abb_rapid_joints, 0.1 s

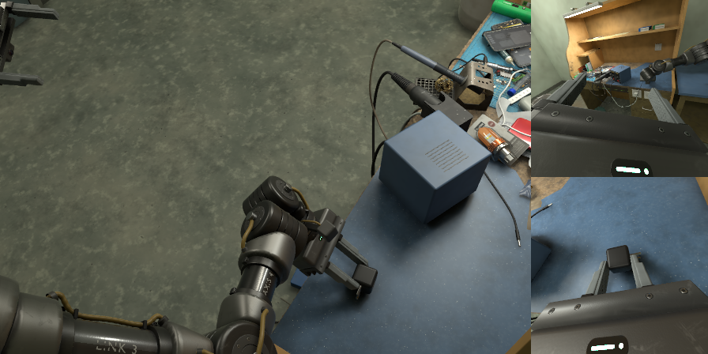R joints 27 37 -41 80 -20 -98 -53, 526 -508 785, 10 -76 -64, -99 -14 0, 39. L joints 27 39 -29 131 -36 -11 -138, 475 71 1114, 42 -90 -7, -85 -37 -38, 110. Torso joints 786. Camera 140 -656 1654, 45 38 -81, 55 -83 -9
T_ROB_R: MoveAbsJ [26.7,36.9,-41.0,80.1,-19.6,-98.0,-53.4], vmax, fine, tool0;
T_ROB_R: g_MoveTo 38.6;
T_ROB_L: MoveAbsJ [27.2,39.5,-29.1,130.9,-36.4,-10.6,-138.1], vmax, fine, tool0;
T_ROB_L: g_MoveTo 110.0;
Set_torso [786.3];

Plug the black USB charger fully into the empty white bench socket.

T_ROB_R: MoveAbsJ [25.2,41.2,-43.5,85.7,-21.7,-93.6,-54.2], vmax, fine, tool0;
T_ROB_R: g_MoveTo 28.9;
